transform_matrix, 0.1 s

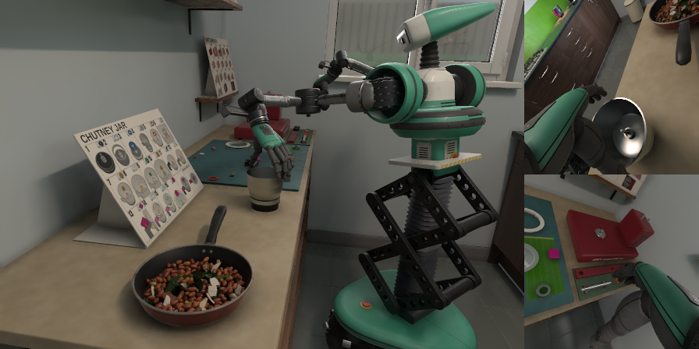R 591 3 1036, 0 0 -100, 100 0 0, 96, tips 15 -12 123, 21 106 124, 4 106 125, -13 107 122, -28 104 102. L 132 637 914, 1 -1 -100, 100 1 1, 96, tips 15 28 114, 22 -121 114, 4 -122 115, -12 -122 112, -29 -118 91. Base. Camera -697 1223 1244, 78 -54 -32, -56 -83 3
right matrix: 0.000 1.000 -0.001 0.591 1.000 0.000 0.000 0.003 0.000 -0.001 -1.000 1.036; gripper: 0.096; thumb: 0.015 -0.012 0.123; index: 0.021 0.106 0.124; middle: 0.004 0.106 0.125; ring: -0.013 0.107 0.122; little: -0.028 0.104 0.102
left matrix: -0.006 1.000 0.008 0.132 1.000 0.006 -0.009 0.637 -0.009 0.008 -1.000 0.914; gripper: 0.096; thumb: 0.015 0.028 0.114; index: 0.022 -0.121 0.114; middle: 0.004 -0.122 0.115; ring: -0.012 -0.122 0.112; little: -0.029 -0.118 0.091
base: 0.000 0.000 0.000

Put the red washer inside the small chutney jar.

right matrix: 0.000 1.000 0.000 0.591 1.000 0.000 -0.001 0.003 -0.001 0.000 -1.000 1.036
left matrix: -0.006 1.000 0.007 0.131 1.000 0.007 -0.009 0.637 -0.009 0.007 -1.000 0.939; middle: 0.004 -0.121 0.116; little: -0.028 -0.118 0.091
